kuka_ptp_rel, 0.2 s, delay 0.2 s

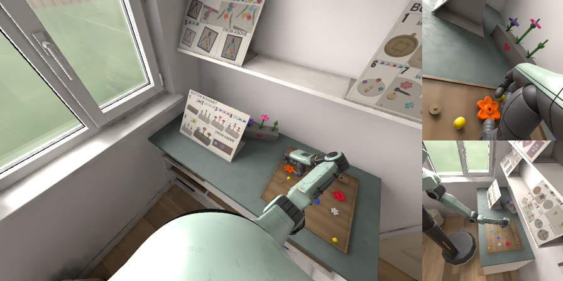R joints 55 40 57 36 -88 -75, 551 -452 844, 0 0 -100, 93 38 0, 29, tips 22 23 128, 22 90 130, 8 52 89, -13 48 80. Torso joints 642. Base. Camera 107 0 1618, 64 0 -77, 0 -100 0

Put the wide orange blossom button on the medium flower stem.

PTP_REL {A1 0.05, A2 0.13, A3 -0.60, A4 0.03, A5 0.35, A6 -0.31}
GRIP(29.7)
